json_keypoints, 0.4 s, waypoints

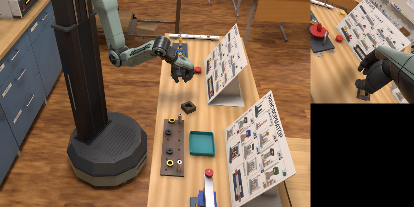R 526 7 135, 0 1 -100, 64 77 1, 24, tips 19 35 148, 30 78 150, 8 78 149, -13 48 79. Base. Camera 983 -1142 1053, -35 66 -66, 88 48 2
{"arm": {"points": [526.6, 6.4, 254.7, 512.2, -9.5, 134.6, 540.5, 24.4, 134.9], "thumb": [19.1, 34.7, 148.1], "index": [30.4, 78.1, 149.7], "middle": [7.9, 77.7, 149.4], "ring": [-13.2, 48.1, 79.4]}, "base": [0.0, 0.0, 0.000]}

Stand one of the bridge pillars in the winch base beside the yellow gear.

{"arm": {"points": [588.4, -124.6, 238.3, 574.0, -141.7, 118.3, 602.5, -107.7, 118.3], "thumb": [19.0, 34.5, 148.1], "index": [30.4, 78.8, 149.7], "ring": [-13.2, 48.1, 79.5]}, "base": [-0.1, 0.0, -0.001]}
